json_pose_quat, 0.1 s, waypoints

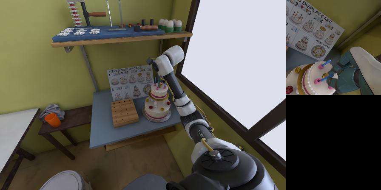R 498 -442 342, 6 -3 -100, 91 -41 7, 0, tips 15 36 124, 16 54 126, 6 44 67, -10 41 59, -21 41 54. Base. Head -32 40. Camera 65 -50 699, 65 -40 -65, -53 -85 0
{"arm": {"position": [0.498, -0.442, 0.342], "rotation": [0.030, 0.840, 0.542, 0.017], "gripper": 0.000, "thumb": [0.015, 0.036, 0.124], "index": [0.016, 0.054, 0.126], "middle": [0.006, 0.044, 0.067], "ring": [-0.010, 0.041, 0.059], "little": [-0.021, 0.041, 0.054]}, "base": [0.000, 0.000, 0.000], "head": [-0.558, 0.700]}

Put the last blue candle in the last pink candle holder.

{"arm": {"position": [0.500, -0.442, 0.330], "rotation": [0.030, 0.839, 0.543, 0.016], "thumb": [0.016, 0.042, 0.123], "index": [0.017, 0.047, 0.124], "little": [-0.020, 0.040, 0.054]}, "base": [0.001, 0.000, 0.000], "head": [-0.554, 0.702]}
